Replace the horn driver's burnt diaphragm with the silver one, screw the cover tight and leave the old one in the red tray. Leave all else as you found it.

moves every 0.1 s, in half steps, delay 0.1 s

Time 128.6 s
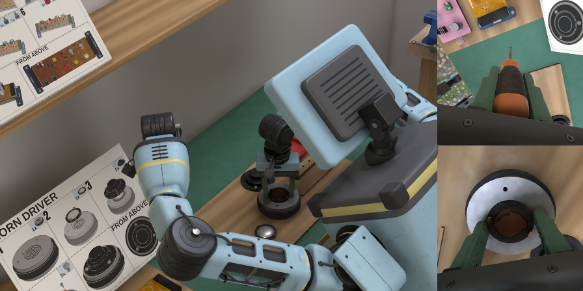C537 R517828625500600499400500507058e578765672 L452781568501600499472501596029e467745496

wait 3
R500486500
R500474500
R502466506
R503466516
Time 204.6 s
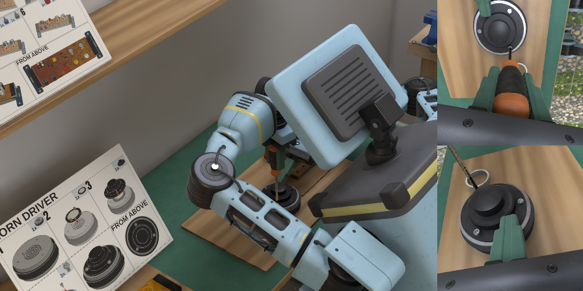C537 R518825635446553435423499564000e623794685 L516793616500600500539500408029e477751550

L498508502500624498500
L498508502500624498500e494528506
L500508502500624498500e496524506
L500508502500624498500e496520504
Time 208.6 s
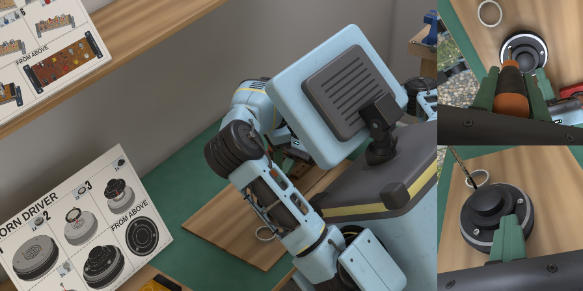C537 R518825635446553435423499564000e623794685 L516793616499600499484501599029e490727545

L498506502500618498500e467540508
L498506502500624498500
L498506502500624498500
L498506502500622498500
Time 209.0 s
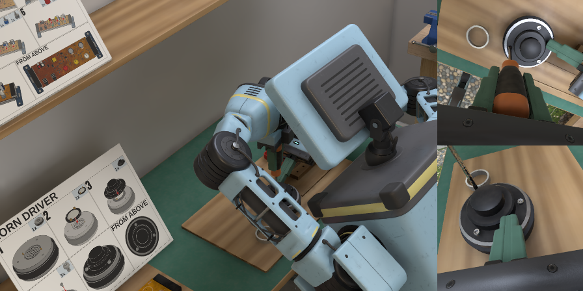C537 R518825635446553435423499564000e623794685 L516793616499600500566501575029e484735546

L498506502500624498500e481534509
L498506502500624498500
L498506502500622498500
L498506502500624498500
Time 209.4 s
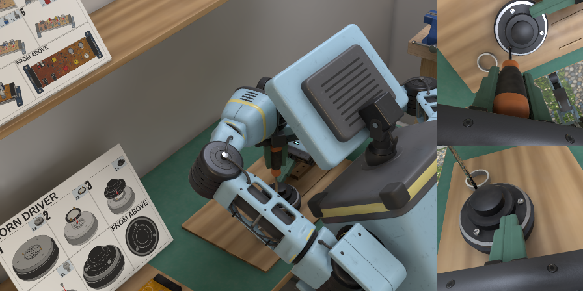C537 R518825635446553435423499564000e623794685 L516793616499600500600501495029e480742548

L498508502502624498500e486532505
L498508502502622498500e488528503
L498508502500622498500e488532505
L498508502500622498500e489532507
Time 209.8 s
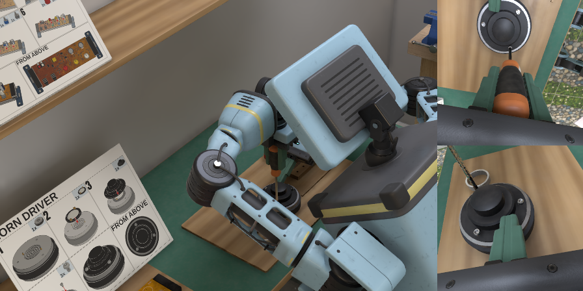C537 R518825635446553435423499564000e623794685 L516793616500600500559500419029e478748549

L498508502500624498500e491532509
L500508502500624498500e492528505
L500508502500624498500
L500508502500622498500
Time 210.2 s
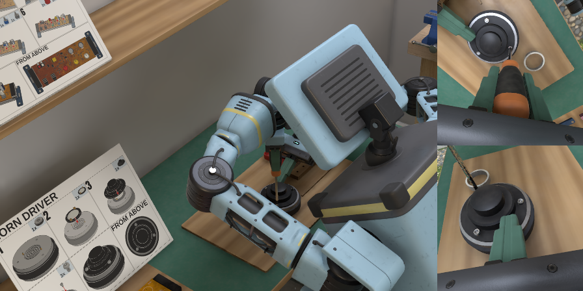C537 R518825635446553435423499564000e623794685 L516793616500600500474500404029e476753551

L498508502500624498500
L498508502500622498500
L498508502500622498500e496522504
L498508502500614498500
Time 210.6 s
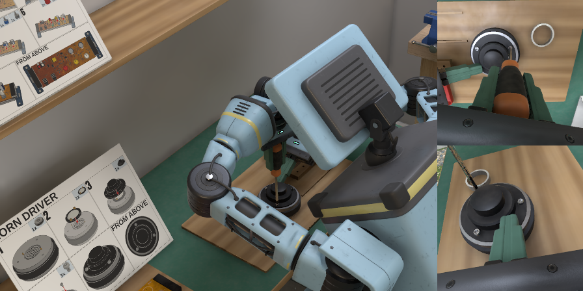C537 R518825635446553435423499564000e623794685 L515793616500600499408500460029e476758553

L498508502500574498500
hold
L500508502500506500500
hold
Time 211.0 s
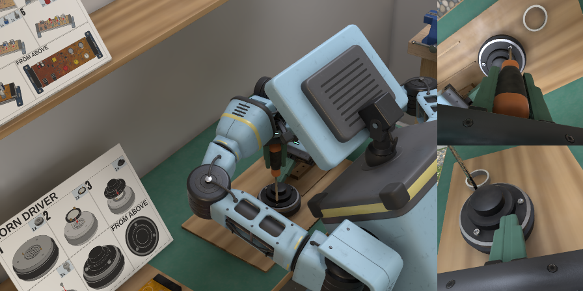C537 R518825635446553435423499564000e623794685 L515793616500600499400500491029e476760553

L500506502
L498498502e498492494
L498490502500492498500e502478494
L498488500500452500500
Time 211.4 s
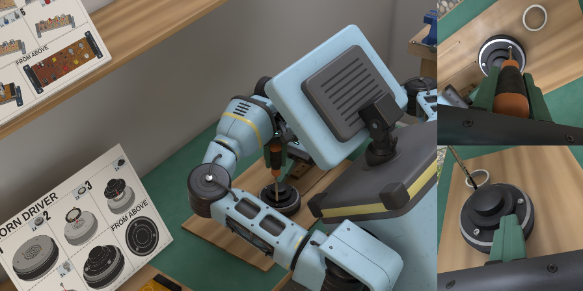C537 R517825635446553435423500564000e623794685 L515792616501600499401500490029e476757553

L500494500500406500500
L500498502500384500500
L498500502500378500500e503476490
L498500502500378502500
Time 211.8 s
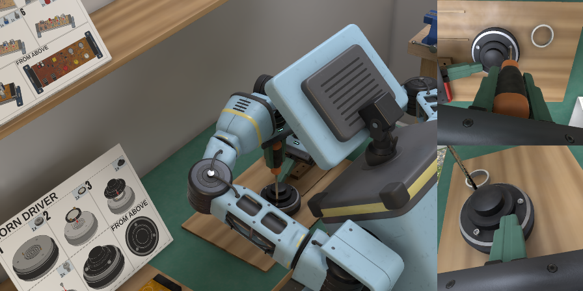C537 R517825635446553435423500564000e623794685 L516792616501600499436500423029e477753551

L498500500500380502500
L500500500500380500500e505472488
L500500502502378500500
L500498502500378502500
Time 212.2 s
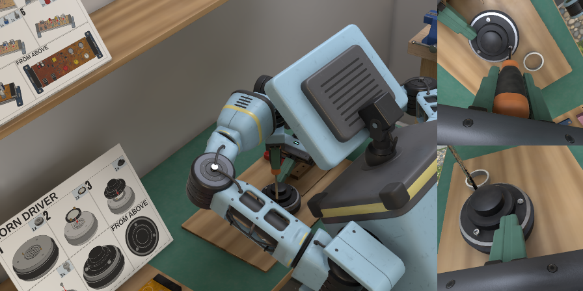C537 R517825635446553435423499564000e623794685 L516792616501600501520500402029e478747549

L498500500500378502500
L498500500500380500500e511468491
L498500500500380500500
L500500502500378500500
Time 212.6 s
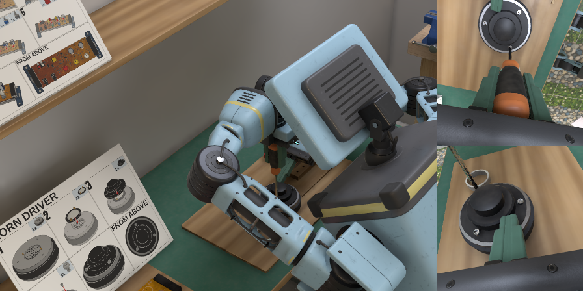C537 R517825635446553435423499564000e623794685 L515791616500600500589500455029e480741547

L500500502500378502500e519466493
L498498502500378502500
L500500500500380502500
L500500500500378500500e525464492
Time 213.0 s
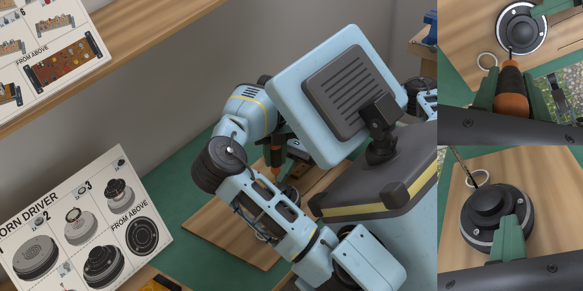C537 R517825635446553435423499564000e623794685 L515792616499600500591501541029e484734546

L500500500500378500500
L498498500500378502500
L498500502500380502500
L500500502500380500500e535462495
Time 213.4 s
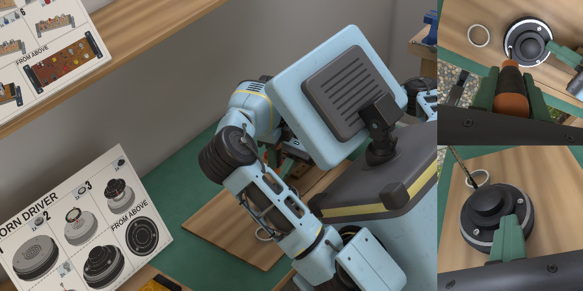C537 R517825635446553435423499564000e623794685 L515792616499600499524501597029e490727544

L500500500500386500500
L498498500500428500500
L498500502500474500500
L498500502
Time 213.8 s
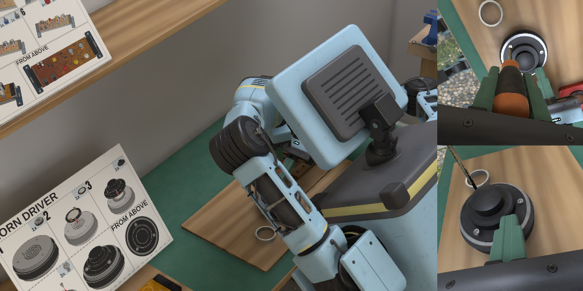C537 R518825635446553435423499564000e623794685 L516792616500600499470501595029e494722544

hold
L500502500
L498510500
L498518502500508500500e481520507
L500514502498548500500e445562514
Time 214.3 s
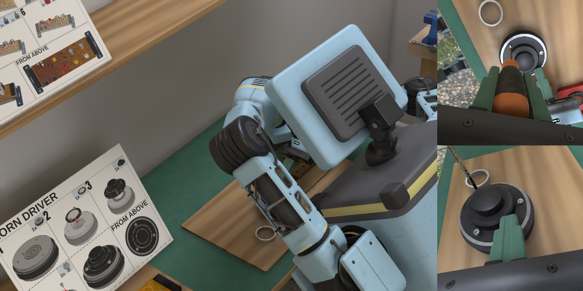C537 R518825635446553435423499564000e623794685 L515793616499600499471501596029e493723544

L500508502498590500500e424596518
L498506502500610498500e441586516
L496506500500614496500
L498506500500616498500
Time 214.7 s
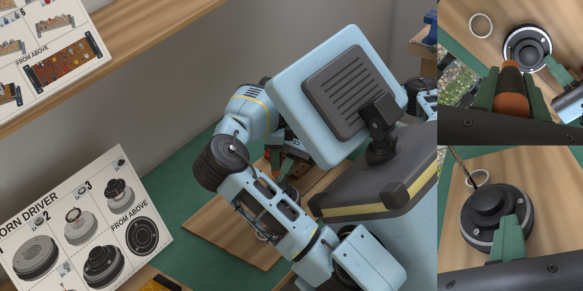C537 R517825635446553435423499564000e623794685 L516793616499600499534501594029e481739547

L500506502500616500500
L500506502500618500500
L498506502500616498500
L498506502500612498500e492518503
